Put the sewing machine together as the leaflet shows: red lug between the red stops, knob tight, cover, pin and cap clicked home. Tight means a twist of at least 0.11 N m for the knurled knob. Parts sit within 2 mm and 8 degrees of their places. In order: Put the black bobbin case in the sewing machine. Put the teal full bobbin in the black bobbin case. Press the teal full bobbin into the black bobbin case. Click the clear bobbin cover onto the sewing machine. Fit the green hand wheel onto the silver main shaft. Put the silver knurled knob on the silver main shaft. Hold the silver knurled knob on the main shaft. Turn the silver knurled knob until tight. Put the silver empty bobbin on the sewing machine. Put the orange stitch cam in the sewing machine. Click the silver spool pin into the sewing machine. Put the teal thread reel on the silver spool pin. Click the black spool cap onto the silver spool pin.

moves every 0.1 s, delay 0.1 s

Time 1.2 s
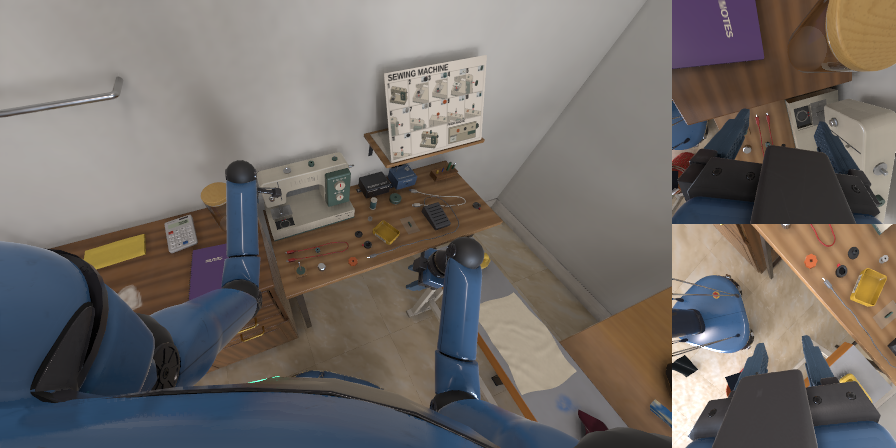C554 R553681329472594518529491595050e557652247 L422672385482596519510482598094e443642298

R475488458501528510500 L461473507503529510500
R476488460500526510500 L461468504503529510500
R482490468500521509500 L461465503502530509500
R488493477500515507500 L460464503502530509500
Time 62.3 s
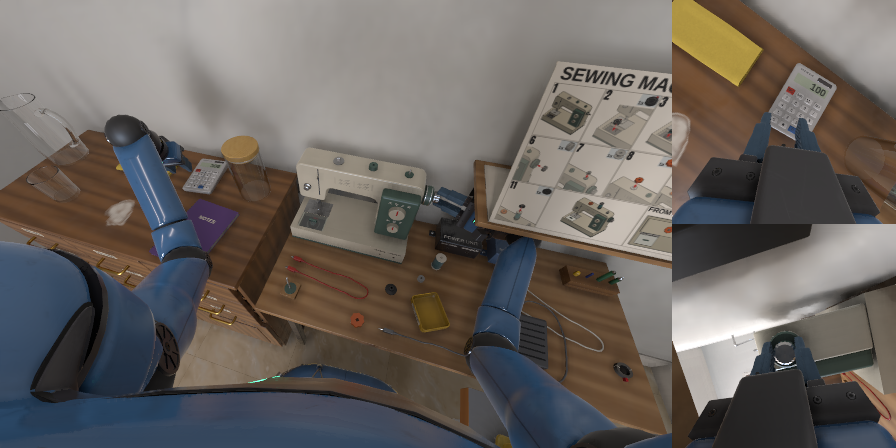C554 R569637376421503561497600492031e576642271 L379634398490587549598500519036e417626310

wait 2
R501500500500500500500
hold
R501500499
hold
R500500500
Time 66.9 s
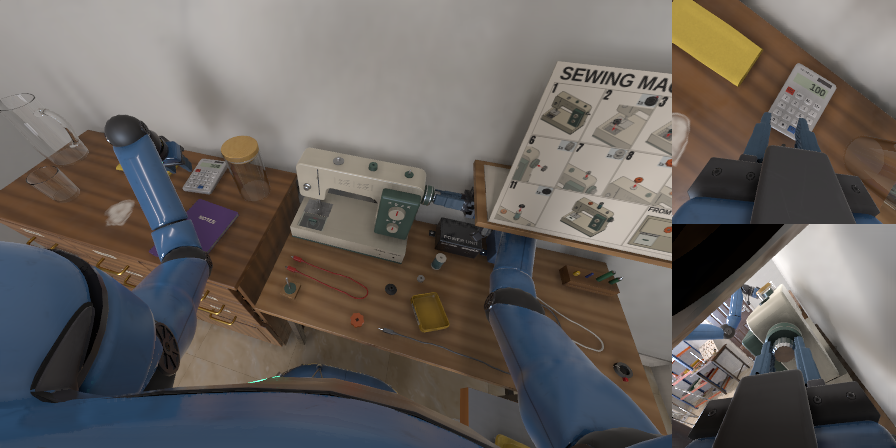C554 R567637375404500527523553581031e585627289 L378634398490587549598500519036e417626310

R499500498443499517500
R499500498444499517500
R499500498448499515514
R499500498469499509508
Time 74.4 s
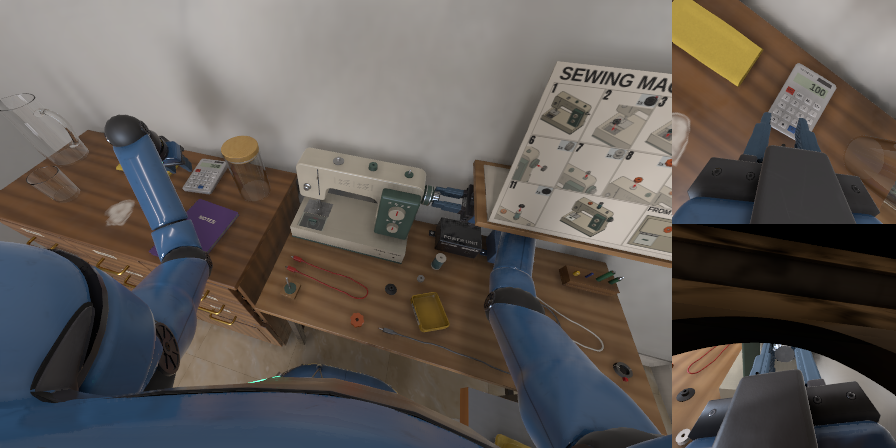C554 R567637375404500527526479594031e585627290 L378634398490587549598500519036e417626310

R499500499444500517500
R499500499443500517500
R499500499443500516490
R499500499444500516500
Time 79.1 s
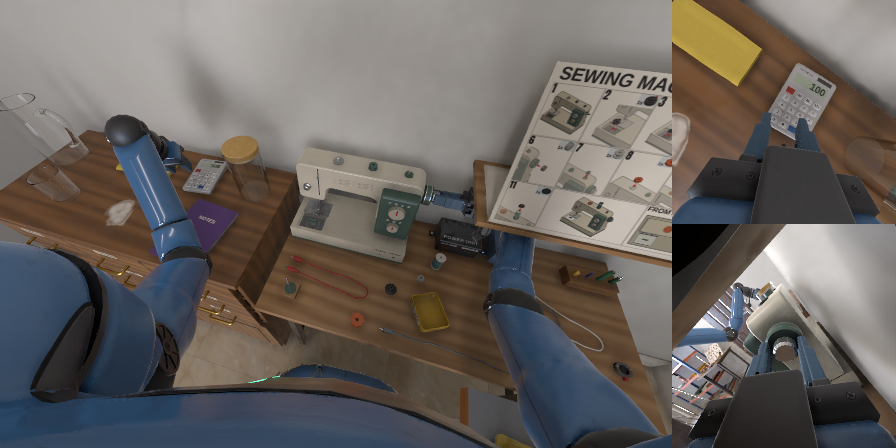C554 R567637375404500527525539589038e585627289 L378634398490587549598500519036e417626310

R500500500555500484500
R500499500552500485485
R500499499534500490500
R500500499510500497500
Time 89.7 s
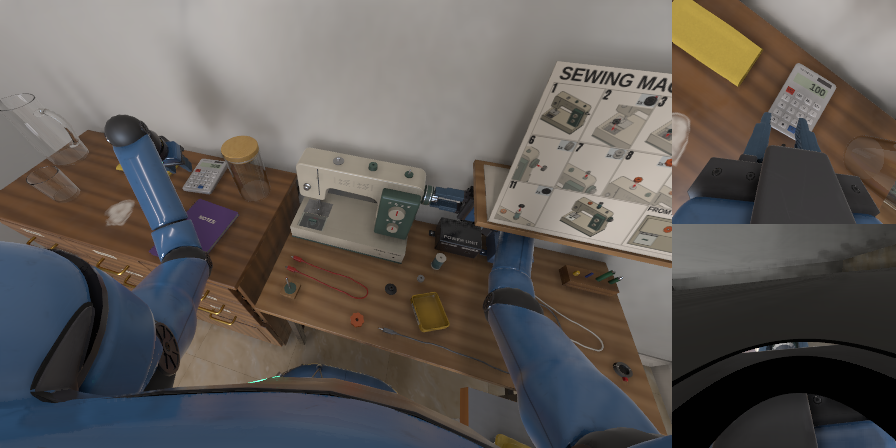C554 R566637375404500527505598518039e585627289 L378634398490587549598500519036e417626311

R500500500556500484500
R500499500555500484500
R500499500555500484500
R500500500556500484500
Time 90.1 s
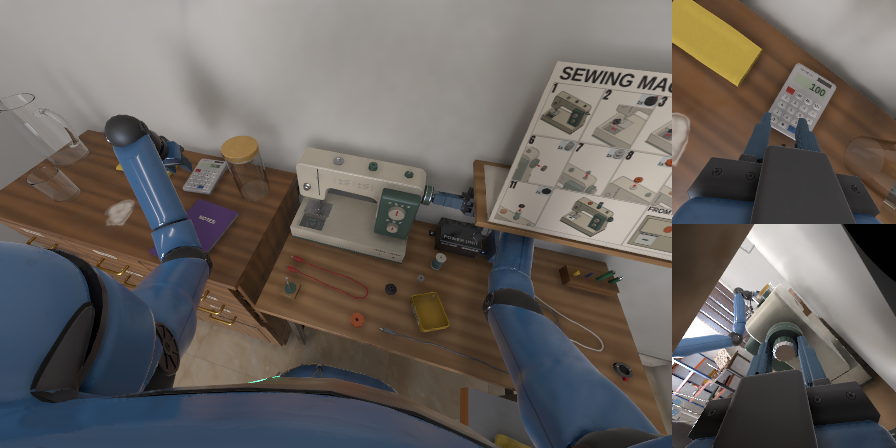C554 R566637375404500527523549584039e585627289 L378634398490587549598500519036e417626310

R500500500555500484500
R500500500552500485485
R500499500533500490500
R500499500510501497500
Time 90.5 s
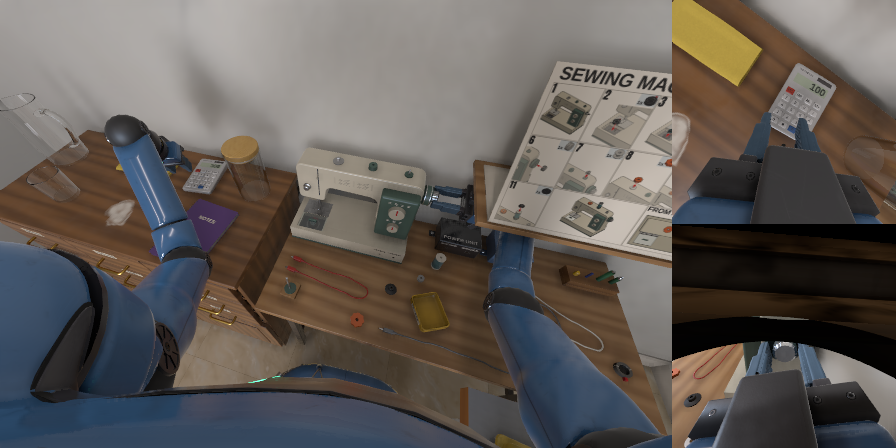C554 R566637375404500526525466591039e585627290 L378634398490587549598500519036e417626310

R500500499480501506500
R500500499455500513500
R500500499445499516500
R500500499443500517500
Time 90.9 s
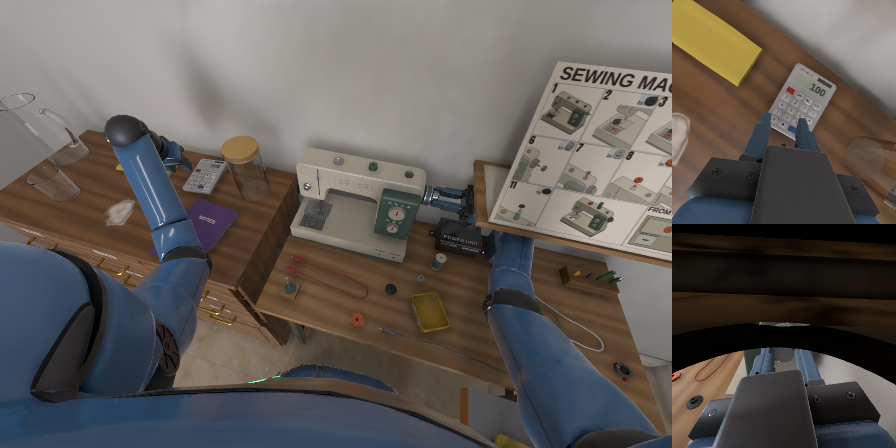C554 R566637375404500527527478594031e585627289 L378634398490587549598500519036e417626310

R500500499443500517500
R500500499443499517490
R499500499444500517500
R499500498444500517500
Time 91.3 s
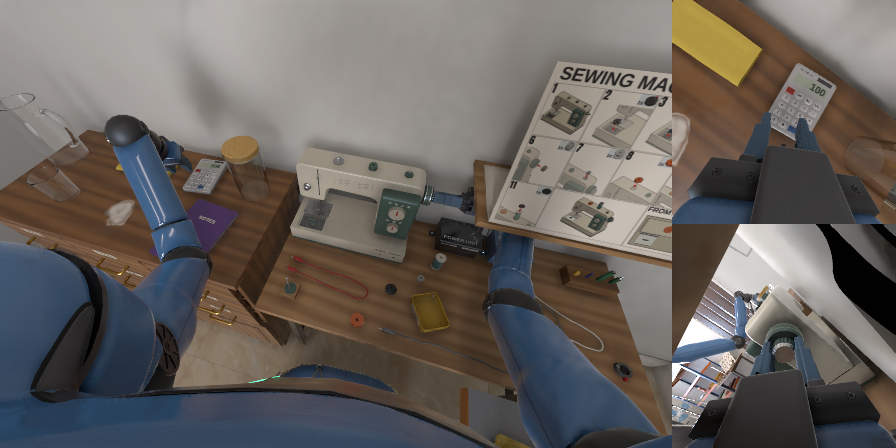C554 R566637375404500527519571568031e585627289 L379634398490587549598500519036e417626310

R500500498443499517500
R500500498447499516514
R500499498469499510508
R500499498495499502500
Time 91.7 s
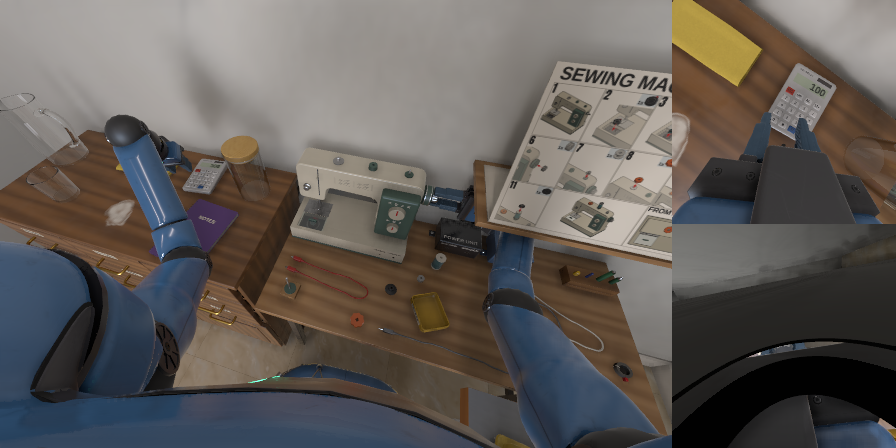C554 R566637375404500527500600501031e585627289 L378634398490587549598500519036e417626310

R500499499523500493500
R500500500545500487500
R500500500554500484500
R500499500555500484500
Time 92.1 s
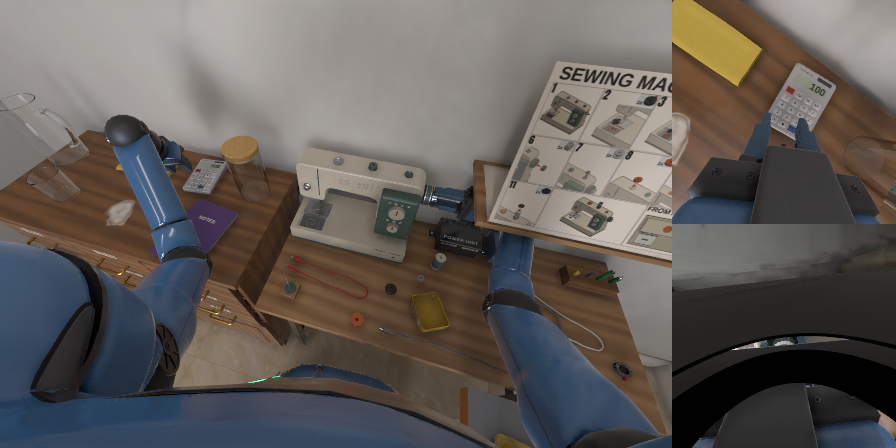C554 R566637375404500527505598518039e585627289 L378634398490587549598500519036e417626311

R500499500555500484500
R500500500555500484500
R500500500555500484500
R500499500555500483500
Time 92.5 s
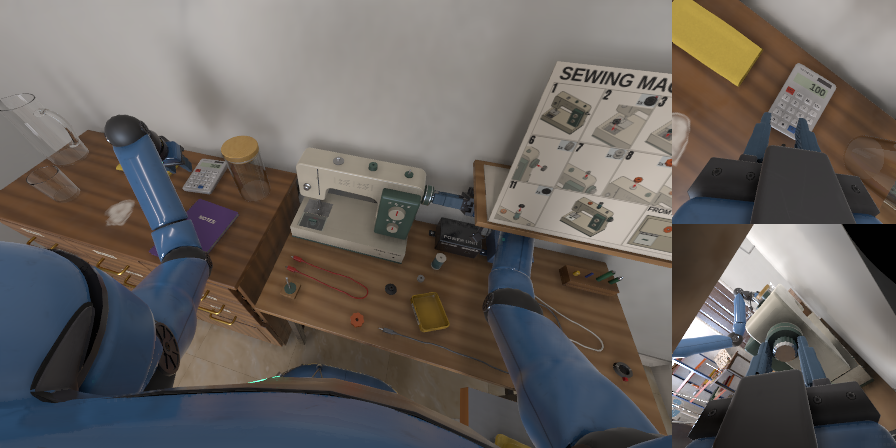C554 R566637375404500527523549584039e585627289 L378634398490587549598500519036e417626310

R500499500555500483500
R500500500552500485485
R500500500534500491500
R500500499514500496500
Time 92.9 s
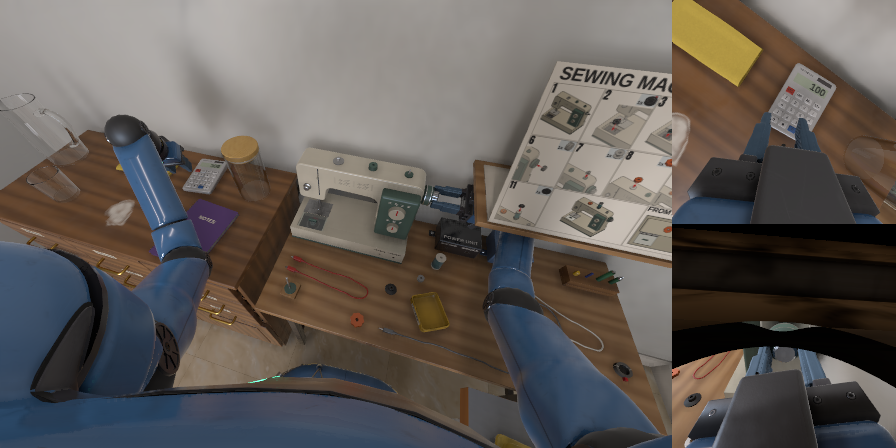C554 R566637375404500527525466591039e585627289 L379634398490587549598500519036e417626310

hold
R500500499
hold
hold
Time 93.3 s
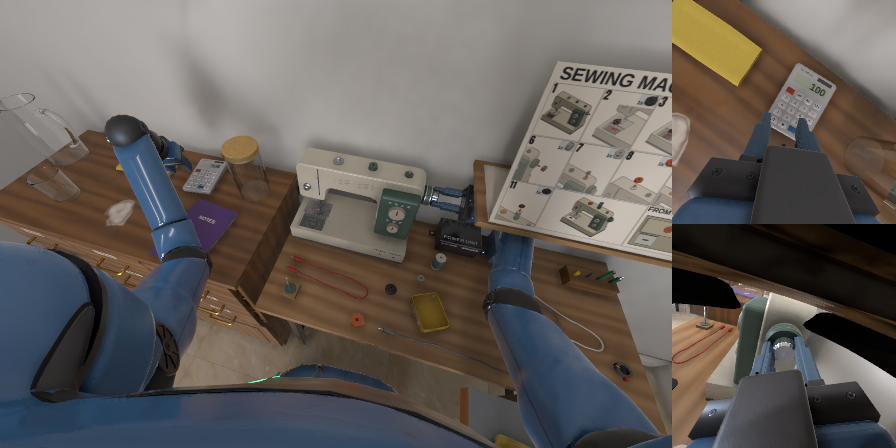C554 R566637375404500527524454586031e585627289 L378634398490587549598500519036e417626310

R500500499500500500492
hold
hold
R500500499476500507500
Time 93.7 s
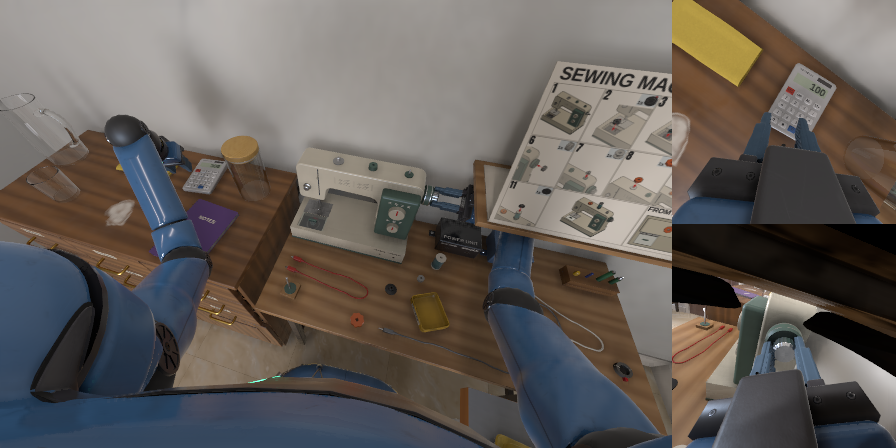C554 R566637375404500527524454586031e585627289 L378634398490587549598500519036e417626310

R499500499452500514500
R499500499444500516500
R499500499443500517500
R499500499443500517500
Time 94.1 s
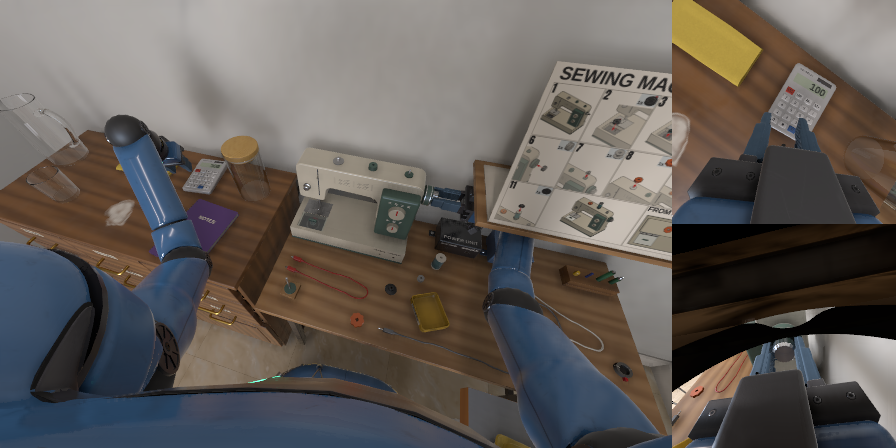C554 R566637375404500527527511596031e585627289 L378634398490587549598500519036e417626310

R500500499443500517500
R499500499443499517500
R499500499443499517500
R499500499443500517500
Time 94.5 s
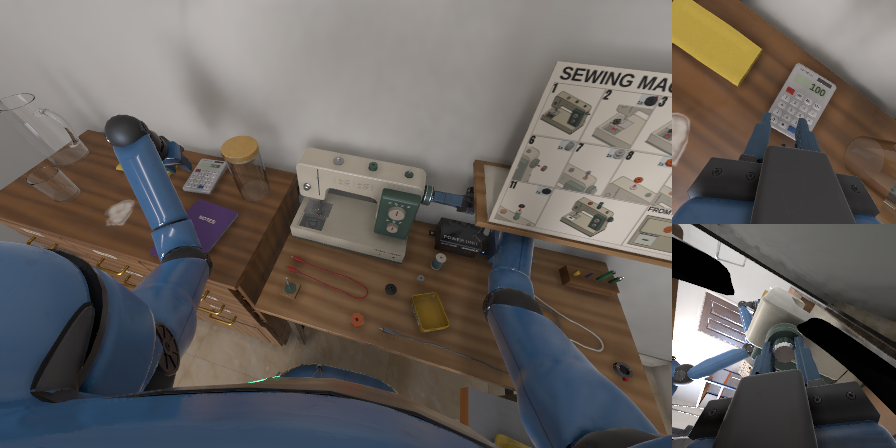C554 R566637375404500527517578560031e585627289 L378634398490587549598500519036e417626310

R499500499447500516515
R499499498468499510508
R499499498494499502500
R499499499522500494500
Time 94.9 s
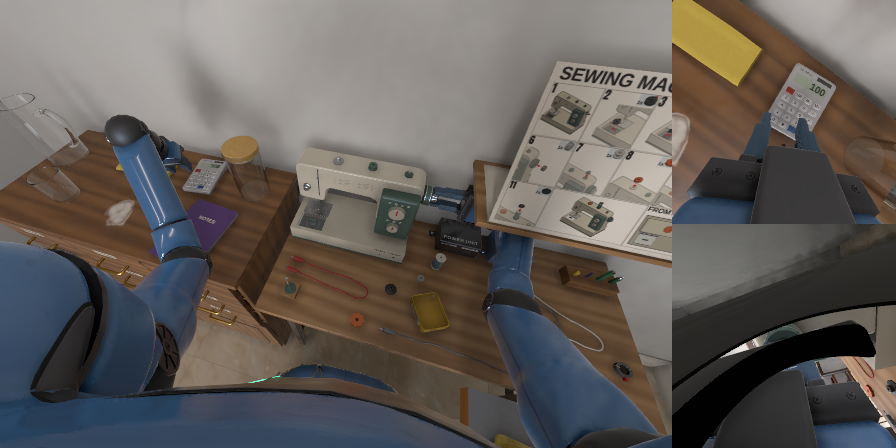C554 R566637375404500527496599485031e584627289 L378634398490587549598500519036e417626310

R499499499544500487500
R500499499554500484500
R501500500555500484500
R501500500555500484500
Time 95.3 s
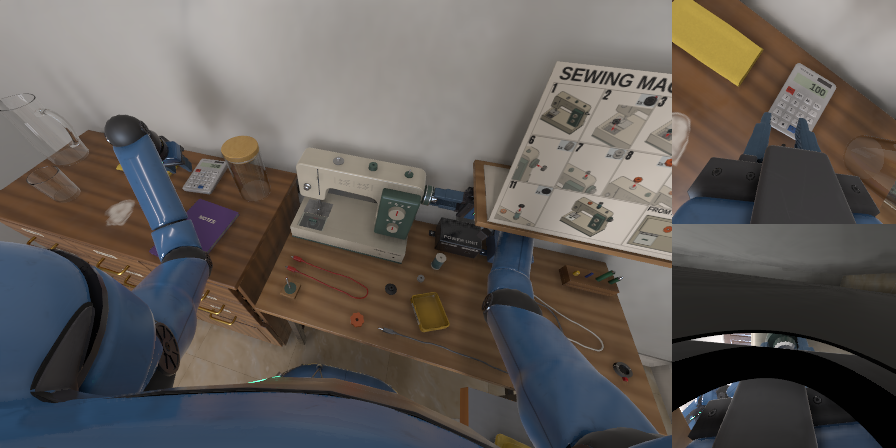C554 R566637375404500527508596528039e584627289 L379634398490586549598500519036e417626311

R500500500555500483500
R500499500556500483500
R500499500555500484500
R500500500555500484500
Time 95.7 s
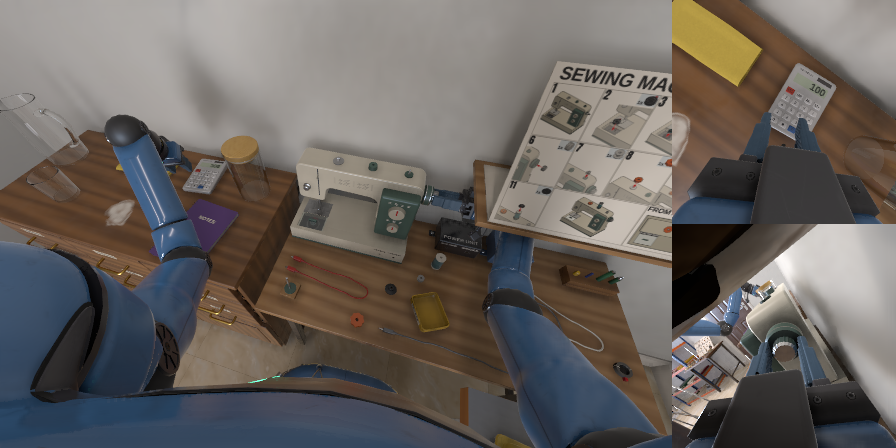C554 R566637375404500527526528592039e585627289 L378634398490587549598500519036e417626310

R500500500552500485485
R500499500534500490500
R500499499510500497500
R500500499479500506500
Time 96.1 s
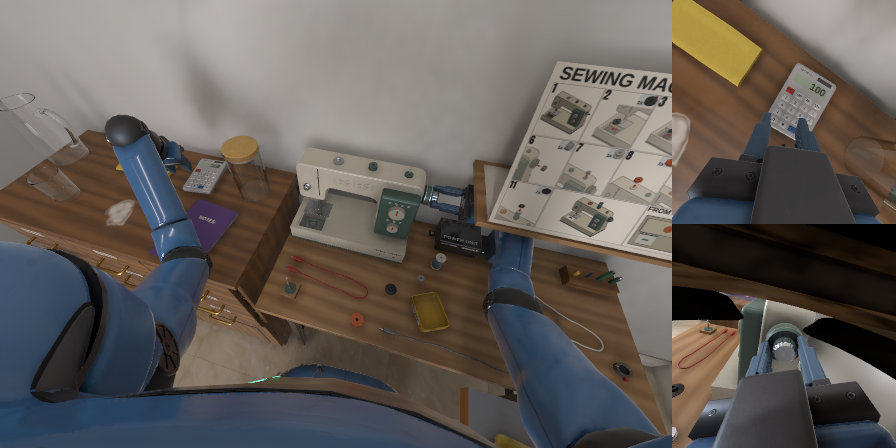C554 R566637375404500527524457587039e585627289 L378634398490587549598500519036e417626310

R500500500455500513500
R500501499445500516500
R500501499443500516500
R500500499443500517500
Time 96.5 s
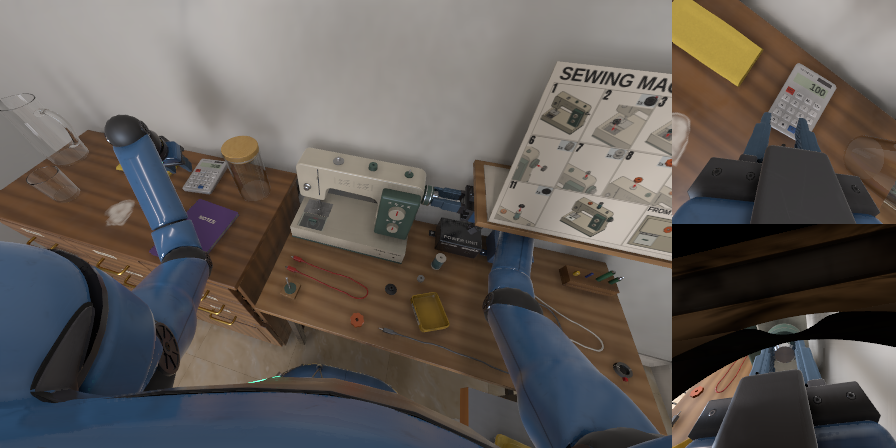C554 R566637375404500527527511596031e585627289 L378634398490587549598500519036e417626310

R499500499442500517490
R499499499442499517500
R500499499442500517500
R500499499443500517500
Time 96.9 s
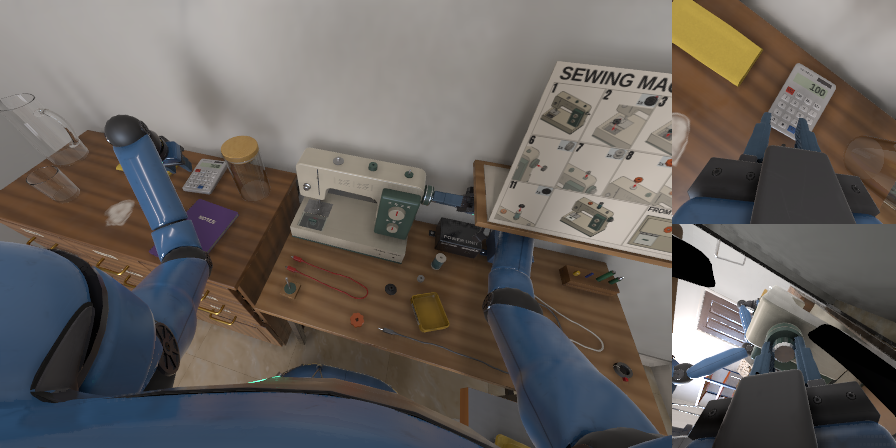C554 R566637375404500527514584552032e584627289 L378634398490587549598500519036e417626310

R500499499447500516508
R500499500467500510500
R500500500494500502500
R500500499522500494500
